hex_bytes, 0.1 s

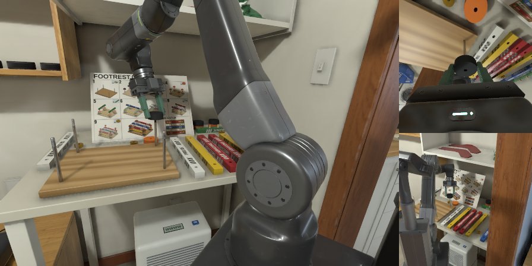R -150 145 662, 30 92 -25, 64 0 76, 53. Base. Camera 286, 1 30 95, 100 -4 0

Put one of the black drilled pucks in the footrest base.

8517FF8B68008008009BB800800800
